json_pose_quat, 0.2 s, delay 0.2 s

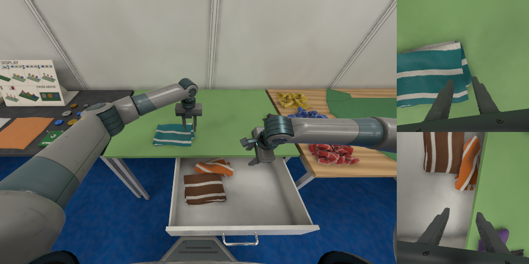R 498 -237 897, 26 0 -97, 97 1 26, 60. L 697 47 864, 1 0 -100, 1 -100 0, 41. Base. Head 0 48. Camera 135 -1 1468, 67 0 -75, 0 -100 0
{"right": {"position": [0.498, -0.237, 0.897], "rotation": [0.092, 0.697, 0.705, 0.092], "gripper": 0.060}, "left": {"position": [0.697, 0.047, 0.864], "rotation": [0.001, -1.000, -0.004, -0.003], "gripper": 0.041}, "base": [0.000, 0.000, 0.000], "head": [0.001, 0.838]}

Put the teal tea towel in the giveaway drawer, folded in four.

{"left": {"position": [0.706, 0.047, 0.852], "rotation": [0.017, -1.000, -0.004, -0.003]}}
